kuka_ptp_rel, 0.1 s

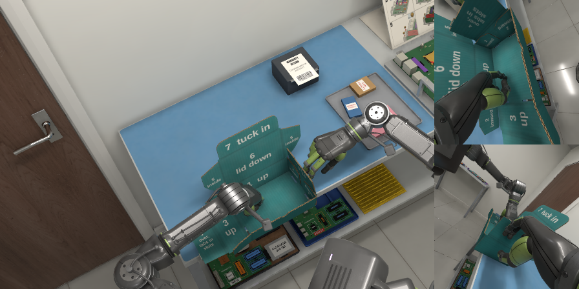R joints 77 38 -70 73 139 -76 -75, 496 -83 953, -10 47 -88, -21 85 48, 36, tips 16 23 124, 23 74 125, 6 73 124, -10 40 65, -21 39 59. L joints 85 45 -84 114 70 -77 15, 459 148 882, 1 34 -94, -64 73 26, 0, tips 33 -78 95, 29 -110 121, 6 -40 64, -10 -37 59, -22 -37 55. Torso joints 334. Base. Camera -195 181 2231, 56 -1 -83, -20 -97 -13

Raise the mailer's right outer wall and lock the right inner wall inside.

R: PTP_REL {A1 -1.10, A2 -0.29, A3 0.26, A4 0.68, A5 -0.03, A6 1.18, A7 -0.34}
R: GRIP(40.9)
R: SET_ring({ring_x 0.0, ring_y 0.0, ring_z 1.6})
R: SET_little({little_x -0.8, little_y 0.2, little_z 1.6})
